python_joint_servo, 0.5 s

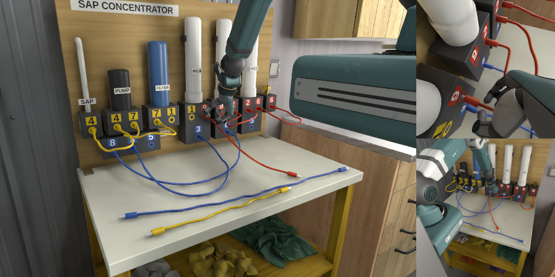R joints 4 61 87 10 105, 705 -21 145, 49 55 -68, -2 -77 -64, 9, tips 17 29 107, 18 61 109, 7 45 63. Torso joints 877. Camera -136 478 404, 82 -48 -32, -51 -86 1
arm.servo_j([0.077, 1.061, 1.514, 0.180, 1.833])
arm.gripper.move(0.009)
arm.move_thumb(0.017, 0.029, 0.107)
arm.move_index(0.018, 0.061, 0.109)
arm.move_middle(0.007, 0.045, 0.063)
torso.move(0.877)

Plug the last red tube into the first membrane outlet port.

arm.servo_j([0.078, 1.054, 1.530, 0.174, 1.832])
arm.gripper.move(0.004)
arm.move_thumb(0.018, 0.035, 0.107)
arm.move_index(0.019, 0.058, 0.108)
arm.move_middle(0.007, 0.043, 0.074)
